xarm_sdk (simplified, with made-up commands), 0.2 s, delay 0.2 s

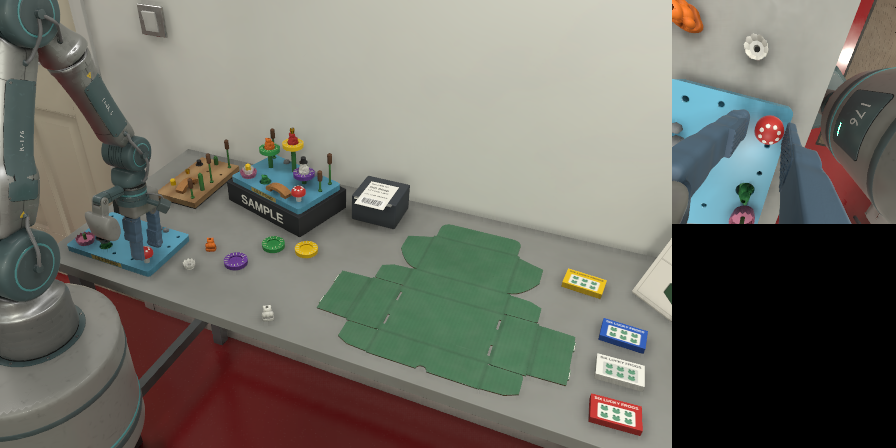R 334 29 53, -12 0 -99, -99 -3 12, 43. Base. Camera -438 -874 901, 73 37 -57, 45 -89 -1
arm.set_servo_cartesian([333.8, 28.8, 53.5, 172.9, 0.2, -88.2])
arm.set_gripper_position(408)
base.move(0.0, 0.0, 0.0)

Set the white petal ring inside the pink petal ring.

arm.set_servo_cartesian([345.4, 2.2, 79.1, 172.9, 0.2, -88.2])
arm.set_gripper_position(352)
base.move(0.0, 0.2, 0.0)
